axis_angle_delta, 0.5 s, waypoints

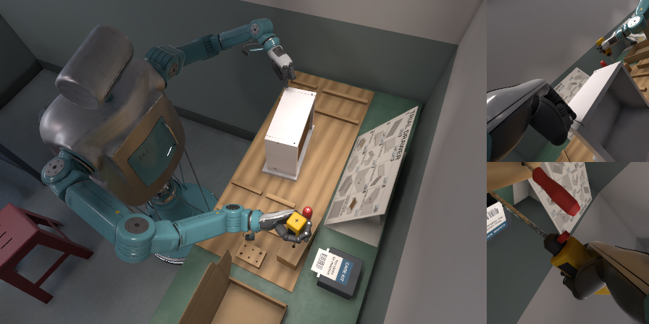R 735 -82 270, 93 -37 2, 36 92 13, 0, tips 18 54 99, 24 49 111, 5 41 99. L 450 434 265, 36 -26 -90, -82 38 -44, 0, tips 21 -44 80, 18 -45 124, 6 -44 75. Base. Camera 795 -371 1172, -32 42 -85, 88 46 -11

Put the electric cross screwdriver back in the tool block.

right position: -0.3 0.1 -2.0; rotation: 0.89 -0.45 0.00 0.5; thumb: 0.7 2.3 -2.0; index: -0.7 -1.2 -1.0; middle: 0.1 -1.1 -1.4
left position: 0.2 -0.1 -1.0; rotation: -0.98 0.08 0.18 0.1; thumb: 0.0 -0.1 0.0; index: 0.0 -0.3 0.1; middle: 0.0 0.0 0.0
base: 0.0 0.0 0.0
